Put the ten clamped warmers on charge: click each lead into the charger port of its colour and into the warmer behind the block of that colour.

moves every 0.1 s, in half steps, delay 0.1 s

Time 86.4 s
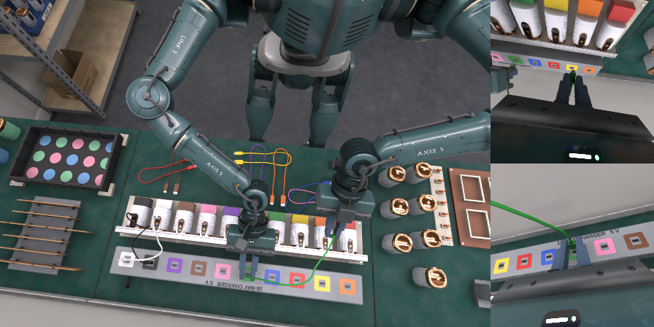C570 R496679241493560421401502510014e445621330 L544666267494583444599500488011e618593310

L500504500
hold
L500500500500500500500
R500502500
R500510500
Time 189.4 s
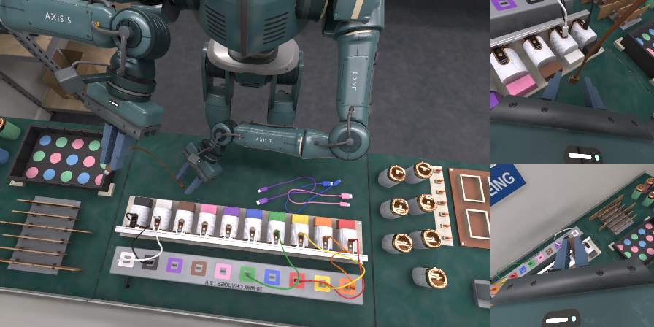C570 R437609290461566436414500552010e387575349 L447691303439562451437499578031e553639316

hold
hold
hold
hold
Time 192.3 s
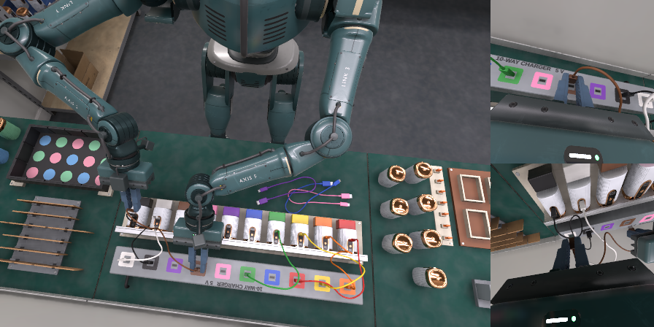C570 R424669282494577436599499489010e371618365 L464681247491564423401499511015e539633314

L500500500
hold
R502498500
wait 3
L496506502
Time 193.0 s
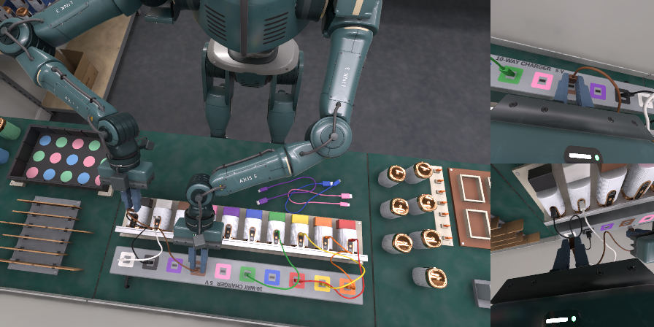C570 R424668282494577436599499489010e371618365 L464681246491564423401499511015e539633314

L494510503
L494510503
L496510504
L498510502
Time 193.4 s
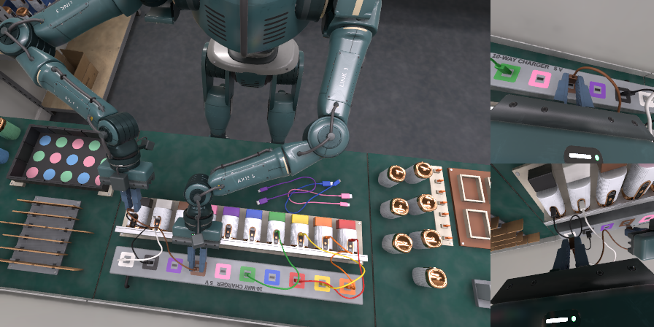C570 R424668282494577436599499489010e371618365 L463683247491564423401499511015e537634315

L498510500
L500510500
L500512502
L502518500
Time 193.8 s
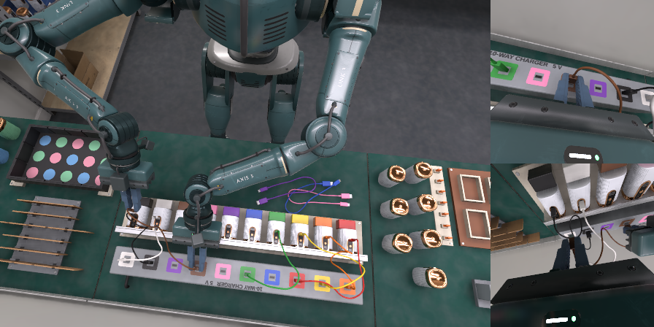C570 R424668282494577436599499489010e371618365 L463684247491563423401499510015e537634315

L500526500
L500532498
R500502498 L500536498
hold
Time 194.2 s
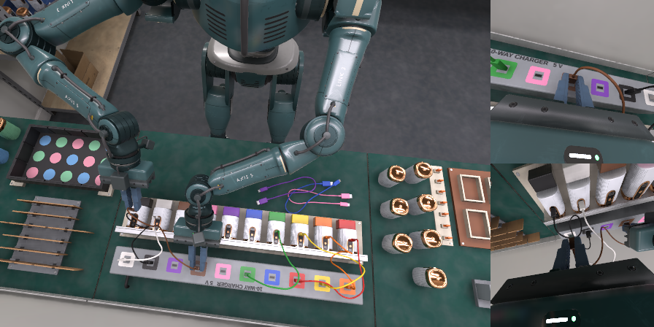C570 R424668282494577436599499489010e371618365 L463687247491562422401499510015e536636316

L500526500
L500514500
L500504500
L500502500
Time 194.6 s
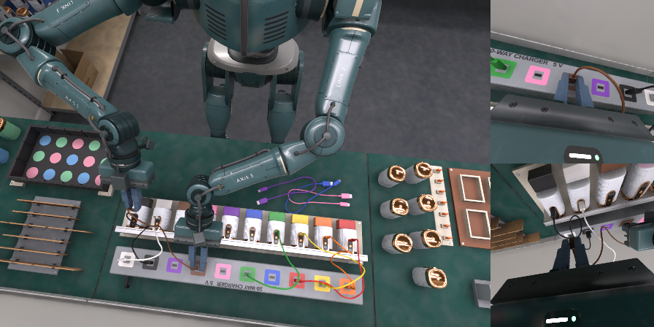C570 R424669282494577436599499489010e371618365 L463687247491563423401499510015e537635316

hold
hold
hold
L498500500502500500519
hold
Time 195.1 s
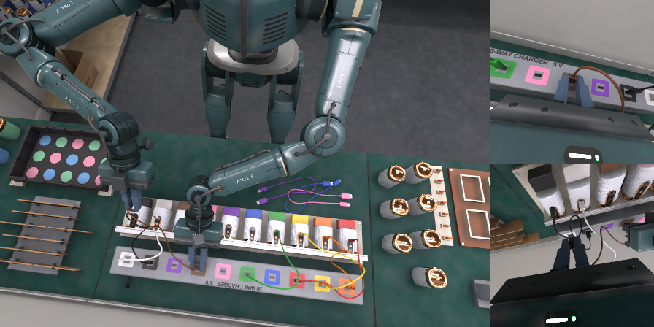C570 R424668282494577436599499489010e371618365 L463687247491563423401499510015e537635316

L500500500
hold
L502498502
L503488512
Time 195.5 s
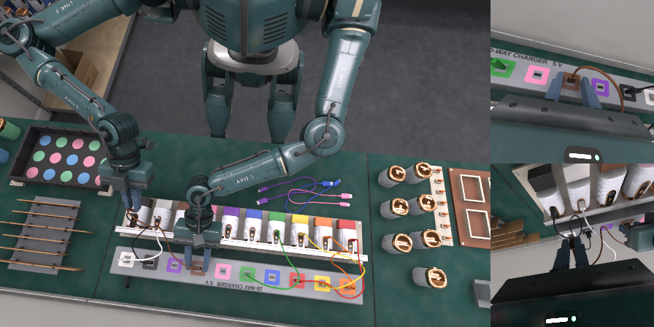C570 R424668282494577436599499489010e371618365 L463687247491564424401498510034e537635316

L503472529
L504452551
L508436571
R506498505 L510434590
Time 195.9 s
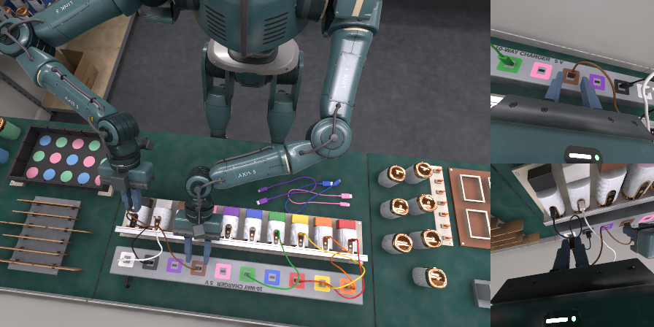C570 R424668282494577436599499489010e371618365 L464679255491564423401498511034e543633314

R513496512 L512440602
R531494524 L524456609498502500500
R551492530 L538472611498506500500
R570492520 L559488595496512500500
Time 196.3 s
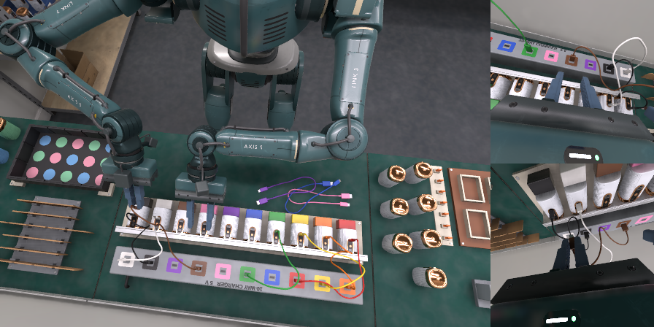C570 R429667285494577437599499489010e372619363 L468667277489563423401498512034e550633313

R578496501498500500500e541514440 L578500575494518499500
R579506481e550516433 L586530558492520501500
R568518470 L585560546492520501500e608510525
R546542467 L583596532494520501500
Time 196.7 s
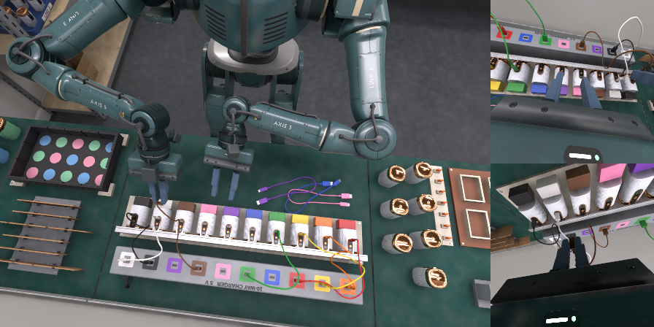C570 R445668284494577436599499489010e382623350 L484670292479558422403498525034e571635316

R526564469 L578616519494520503500
R510570479 L563604513496516502500
R503560488 L543572509496512502500
R498540496 L519536506
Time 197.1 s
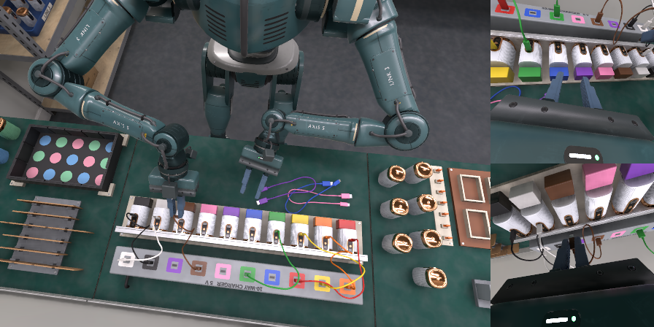C570 R450680279494577436599499489010e387630348 L499690296468554422407498537034e588639325

R498524500 L508512503500502500500
R500510500 L500500500
R500504500
hold
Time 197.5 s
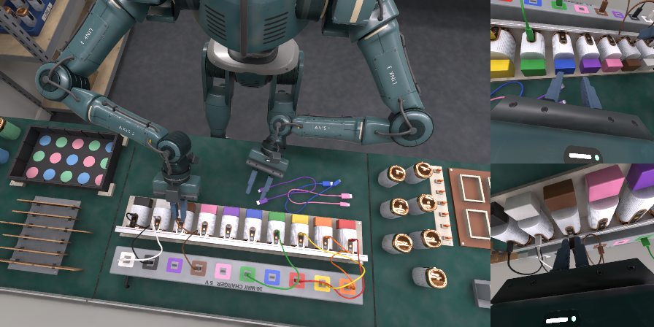C570 R450685278494577436599498489010e388632348 L500693297466554423408498539034e589639325

hold
R498510502502500500500
R496518502502500498500
R498518502502500498500
R498510500e500496498
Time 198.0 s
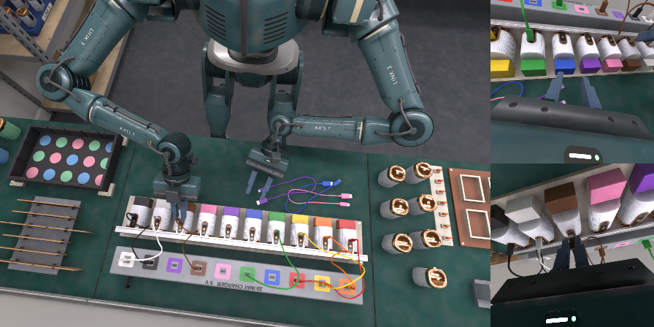C570 R449687278495577437599498489010e388633349 L500693297466554423408498539034e589639325

R500510500
R500512500
R500520500
R500524500
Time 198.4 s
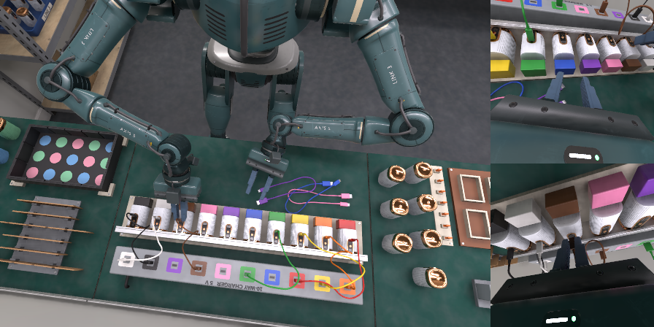C570 R449689278495577437599498489010e388632348 L500693297466554423408498539034e589639325

R500530500
R500534500
R500532500
R500530500
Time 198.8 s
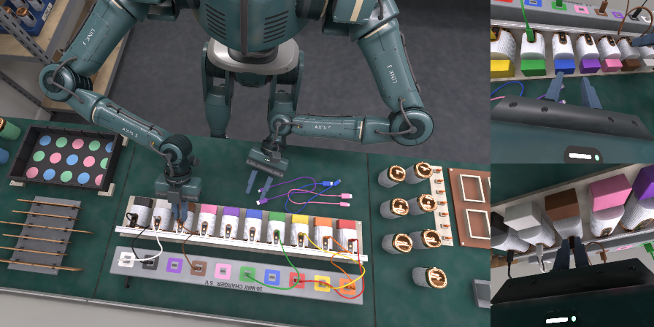C570 R449690278494576435599498489011e388634349 L500693297466554423408498539034e589639325

R500518500
R500506500
R500504500
hold
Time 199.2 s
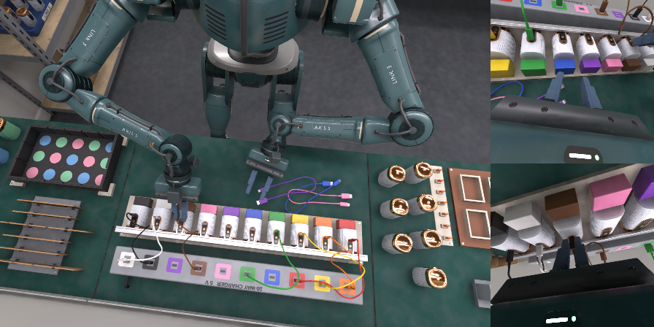C570 R449690278494577436599498489010e388633349 L500694297466554423408498539034e589639325

hold
hold
R500504500502500500519 L500502500500500500492
hold
hold
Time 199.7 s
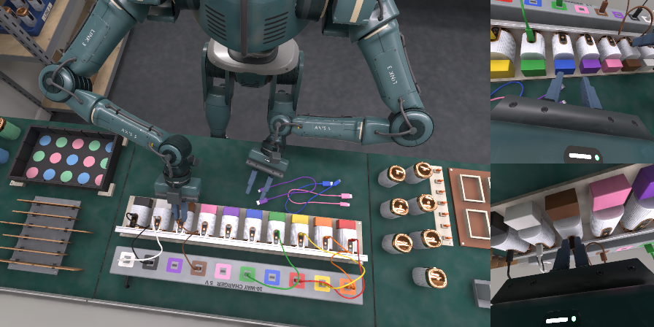C570 R449690278494577437599498489010e388633348 L500693297466554423408498539028e589639325

hold
hold
hold
hold
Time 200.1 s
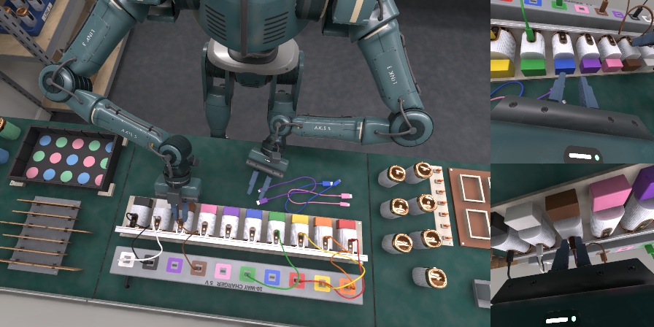C570 R449690278494578437599498489023e388633348 L500694297466554423408498539026e589639325

hold
R502498502
R501484510 L504498500500504500500
R501466522 L509498505502510498500
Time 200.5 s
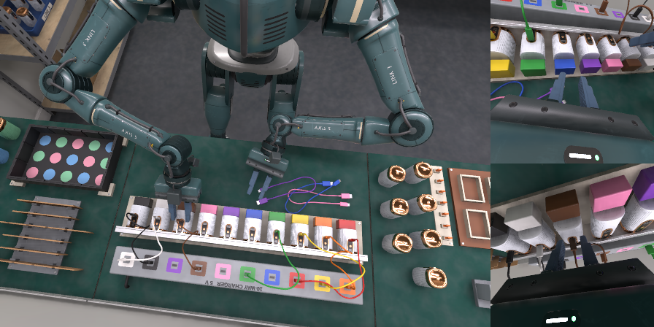C570 R450690279494578437599498489029e388633349 L500694297466554423408498539026e590639326

R504444539500498502500e481474506 L515496510504518498500
R508430549499492506500e481468504 L521496512504524498500
R515440548500476520500e489466495 L524496515504528498500
R519460540500456538500 L524496517504528496500
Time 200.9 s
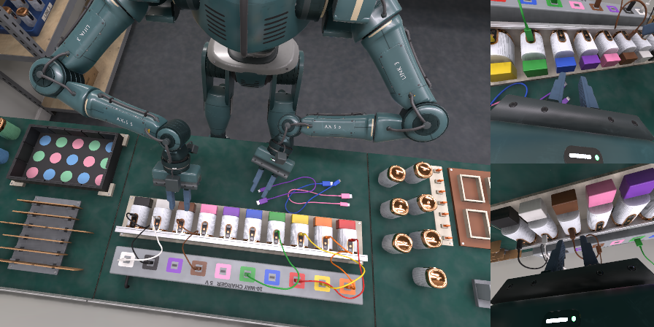C570 R451678287495577437600501494029e384627349 L504693299456556430415498552026e599632328

R525480531500438554500 L522494517504528496500
R529492526501426564500 L524494517504528496500
R530498524502422571500e524466465 L524494517504528498500
R532500522500422570500e533458459 L524496517504528498500
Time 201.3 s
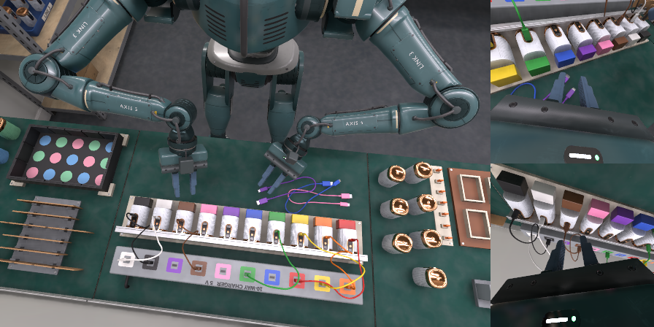C570 R456674294494575434583541539029e388620343 L509691302444559442427499569026e608623333

R532500522500424572500e537460458 L524496517502528496500
R530500522502426573500e543460459 L526494517502528496500
R530508518501426575500e549460457 L526494517502528496500
R529516511501426575500e557460458 L526496515502526496500
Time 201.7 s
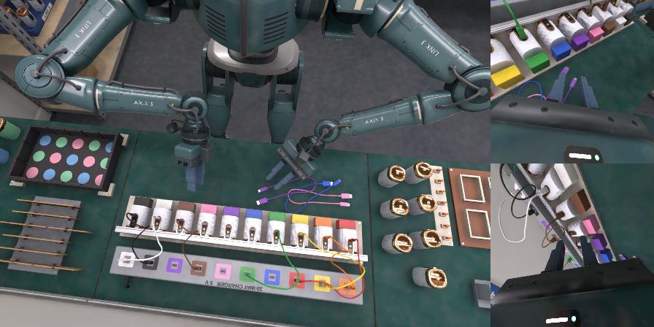C570 R463674299494571430520570569029e396612334 L514690306435561456443499582026e614615338

R528526505501428577500 L524502515502526496500
R528530501499430576500 L521508512502526496500
R528534501501430579500 L513516510502520496500
R528534501501430579500e574486472 L505524507502514496500
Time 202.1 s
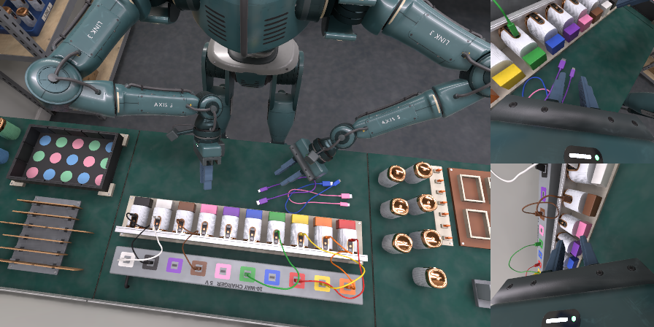C570 R469680300493567426446560559029e411605326 L519691309429564470460499592026e616610339

R528532501501432579500e552518484 L502524502
R526532503501438575500e533538492 L500518500
R522526503501452561500e523540497 L500510500
R514518502501466542500e518524498
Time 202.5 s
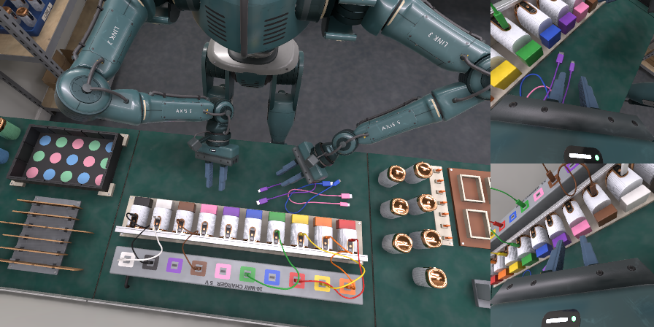C570 R474687300493564423404515522029e420610323 L519695310429565473464499593026e615612338

R508508501501482522500 L500502500
hold
hold
hold
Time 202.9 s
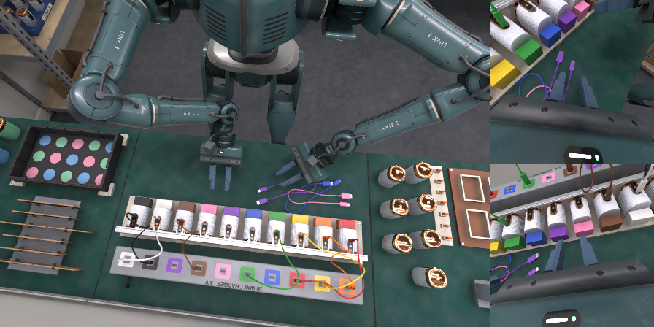C570 R476688301493563423401501510029e422611323 L519696310429565473464499593026e615612338

L487508494
L473518487500502500500
L458528479500504502500
L450536476500504502500
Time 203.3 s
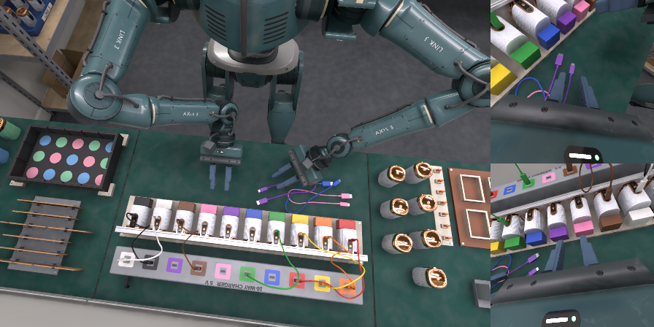C570 R476688301493563423401501511029e422611323 L514699307428564474465498594026e611616334

L460534483
L475528489498502500500
L491520495
L498514500
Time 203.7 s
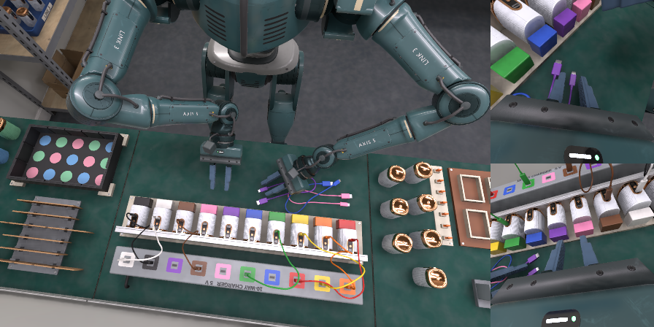C570 R476688301493563423401501511029e422611323 L508705305427564475467499594026e605622330

L502508500
hold
hold
R500502500500500500540 L500504500502500498474
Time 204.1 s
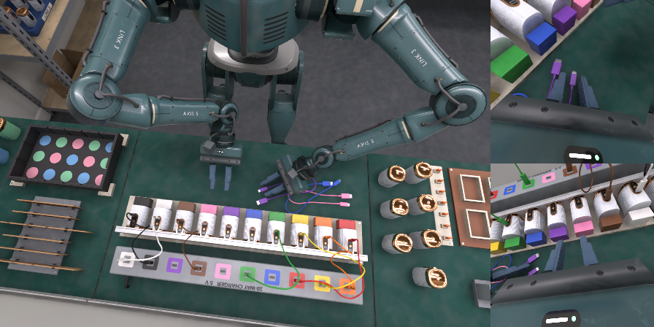C570 R476688301493563423401501511029e422611323 L508706305427564475467499594025e605623330

R500500500500500500540
R500500500500500500540
R500500500500500500540
R500500500500500500540
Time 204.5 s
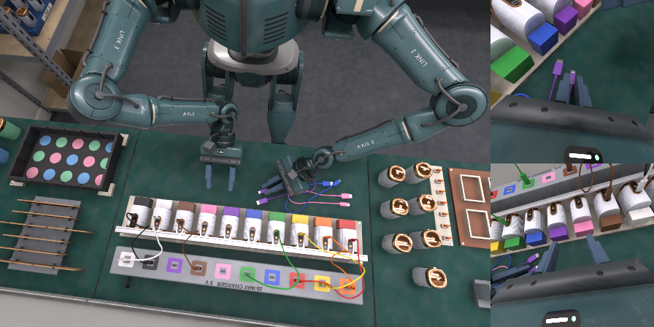C570 R476689301493563423401501511062e422611323 L508706304428564475466499594011e605622330

R500500500500500500538
hold
hold
hold
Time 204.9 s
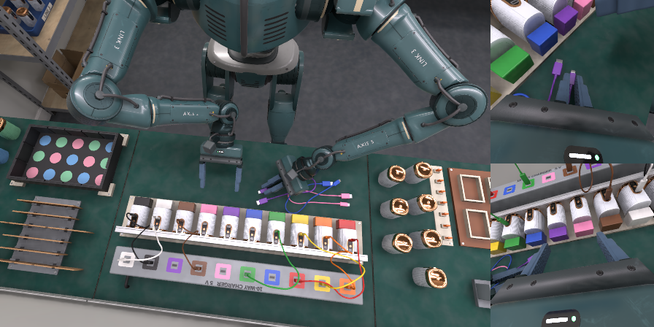C570 R476688301493563423401501511098e422611323 L508706304428564475466499594011e605622330

hold
L500494504
R500498504 L500480504
R501494508 L498450496500494500500
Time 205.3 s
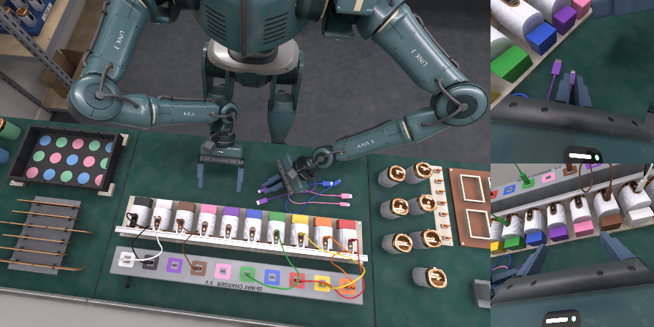C570 R476688301493563423401501511100e422611323 L508704305428565475467498594011e605621329

R501490512 L497420488500482500500
R502488514498498500500 L495398477500464500500
R502488514 L492386467498446500500
R502488514500498500500 L492380461500432500500
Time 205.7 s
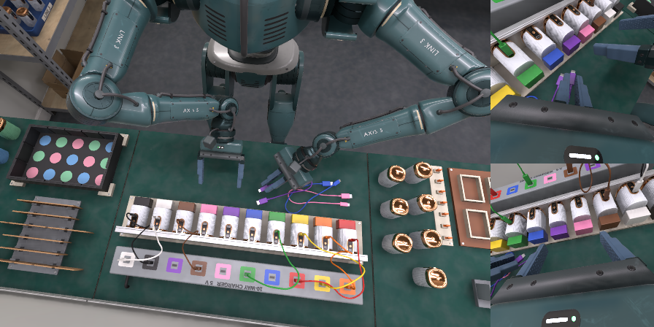C570 R476686304493562422400502510100e422611323 L507684300436564458444499583011e606608327

R502488514 L495378457500424500500
R502488514 L497378457498422498500
R502490514 L499376458498420498500
R500490514498498500500 L499376460498420500500
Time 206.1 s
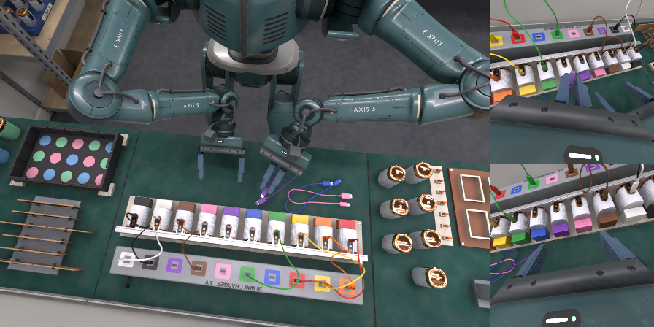C570 R477684307494563422400501509100e422610323 L506658291468565431409499541011e594597319

R502488514 L498376462498420500500
R507490513 L498376466498422500500
R513492512 L497376470500426500500e401420487
R535502508500498500500 L499388478500440500500e419404507
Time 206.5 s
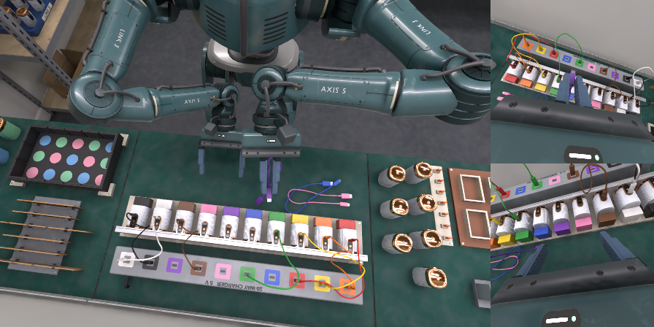C570 R478682310495562422400502508100e424610323 L506632284510565425401499486011e574583313

R564512499 L497404488500460500500e447404524
R591522492 L501420494500480500500e472416533
R604526490 L502432496500492500500e493440529
R594524491 L500446498e501460522
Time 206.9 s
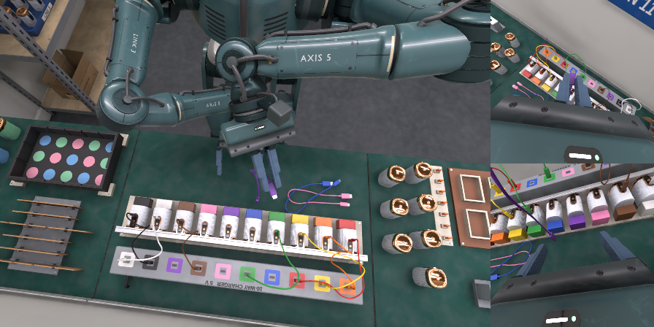C570 R495685308495562422400501508100e439616322 L506614282525565428406500467011e566565318

R569518494 L498462500e502472518
R541510497 L498478500e503480512
R518504498 L500490500
hold
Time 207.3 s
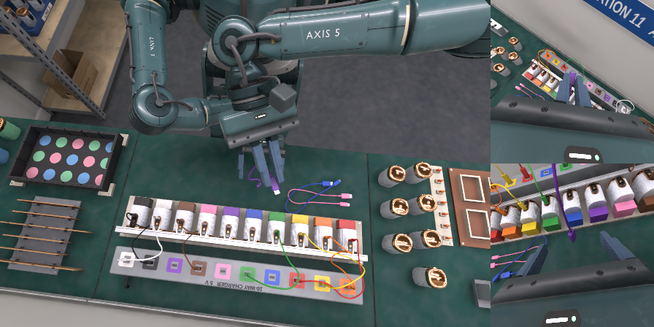C570 R506688307495562422400501508100e448620323 L506609282525565428406500467011e567561321

hold
hold
hold
hold
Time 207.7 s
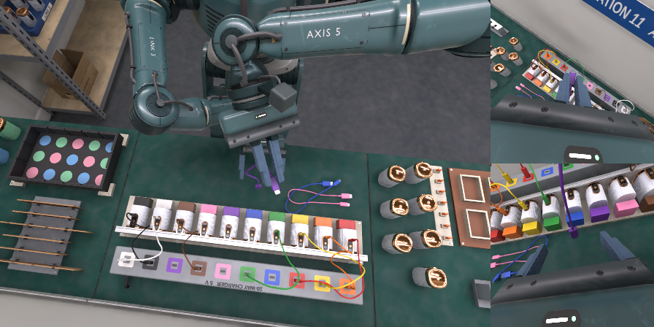C570 R505688307495562422400502507100e448620323 L506609282525565428406500467011e567561321

hold
hold
hold
hold
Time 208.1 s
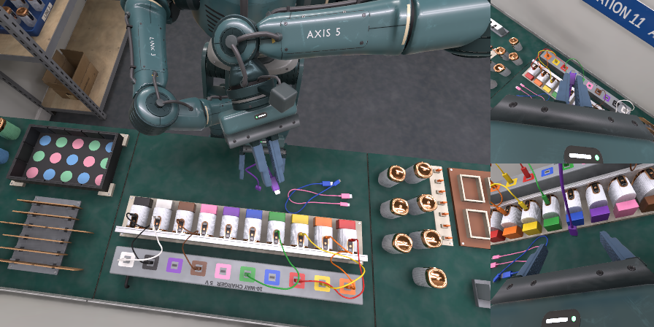C570 R505688307495562422400502507100e447620323 L506609282525565428406500467011e567561321

hold
hold
hold
hold
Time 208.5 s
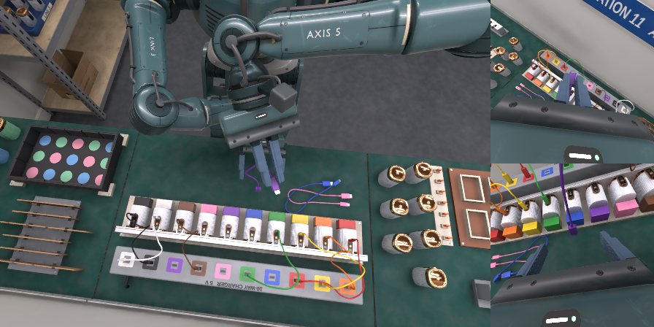C570 R505688307495562422400502507100e447620323 L506609282525565428406500467011e567561321

hold
hold
hold
hold
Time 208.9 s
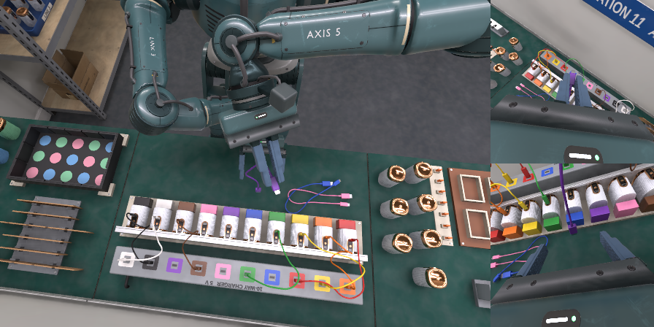C570 R505688307495562422400502507100e447620323 L506609282525565428406500467011e567561321

hold
hold
hold
hold
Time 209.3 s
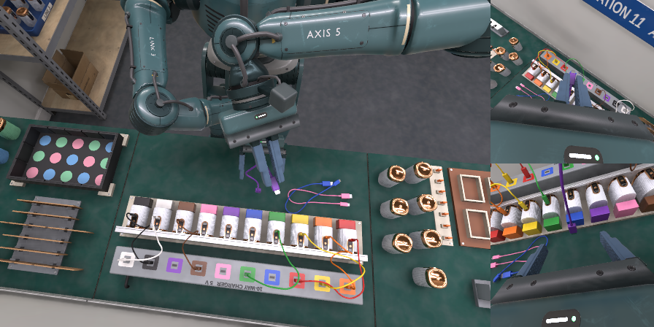C570 R505688307495562422400502507100e447620323 L506609282525565428406500467011e567561321

hold
R497500492500502500460
R496500481500502500460
R493500469500502500460
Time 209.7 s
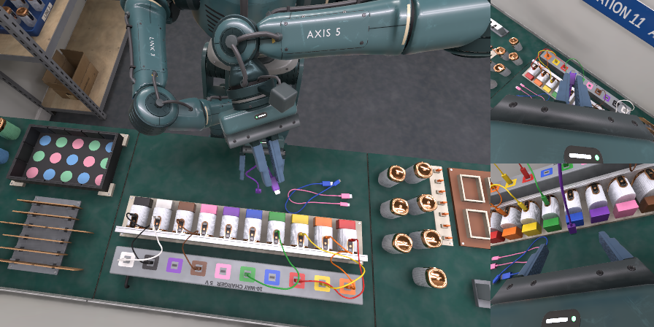C570 R505688306494562422400502508087e447620323 L506609282525565428406500467011e567561321

R492502463500504500460
R494502465500504500460
R495500473500502500460
R498500486500500500460
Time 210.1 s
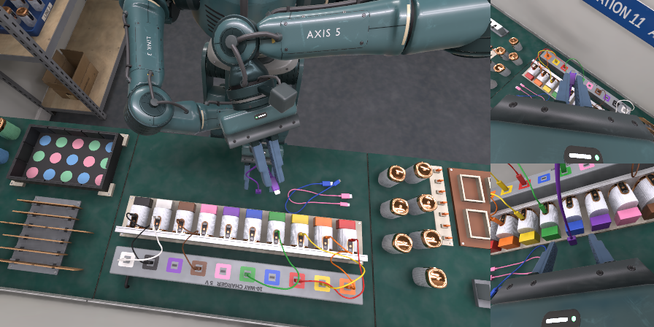C570 R504688299493562422401502511051e445619322 L506609282525565428406500467011e567561321

R498500496500500500460
R500500502500500500460
R500500502500500500466
hold
